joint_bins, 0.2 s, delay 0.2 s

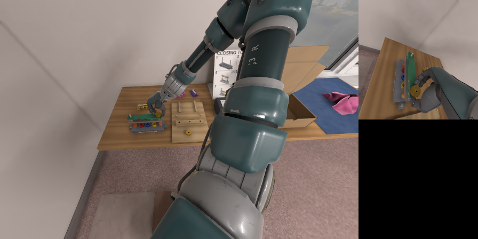R joints -16 134 -22 126 28 -7 95, 422 -352 119, 0 0 -100, 99 17 0, 35, tips 15 22 124, 23 71 125, 6 72 125, -10 40 66, -21 39 59. Torso joints 628. Base. Head -54 50. Camera 84 -89 569, 39 -50 -77, -80 -59 -2

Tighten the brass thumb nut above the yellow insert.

128 128 127 127 128 129 128 65 128 130 128 128 126 128 128 126 128 128 128 128 128 128 128 128 128 128 128 128 128
